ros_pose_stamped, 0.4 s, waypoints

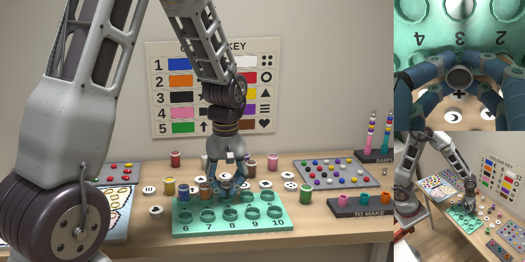R 618 -308 51, 1 -2 -100, 3 100 -2, 5, tips 19 -11 146, 18 11 146, -18 11 146, -18 -10 146. Camera -156 -170 537, 92 -8 -39, -10 -99 -3
pose: {position: {x: 0.6180, y: -0.3082, z: 0.0511}, orientation: {x: 0.013, y: 1.000, z: -0.009, w: 0.004}}
gripper: {position: 0.0054}
thumb: {thumb_x: 0.0186, thumb_y: -0.0106, thumb_z: 0.1461}
index: {index_x: 0.0184, index_y: 0.0108, index_z: 0.1461}
middle: {middle_x: -0.0184, middle_y: 0.0108, middle_z: 0.1461}
ring: {ring_x: -0.0184, ring_y: -0.0103, ring_z: 0.1462}

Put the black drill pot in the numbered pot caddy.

pose: {position: {x: 0.6181, y: -0.3082, z: 0.0520}, orientation: {x: 0.013, y: 1.000, z: -0.009, w: 0.004}}
gripper: {position: 0.0087}
thumb: {thumb_x: 0.0186, thumb_y: -0.0115, thumb_z: 0.1462}
index: {index_x: 0.0184, index_y: 0.0127, index_z: 0.1461}
middle: {middle_x: -0.0184, middle_y: 0.0127, middle_z: 0.1461}
ring: {ring_x: -0.0184, ring_y: -0.0122, ring_z: 0.1463}
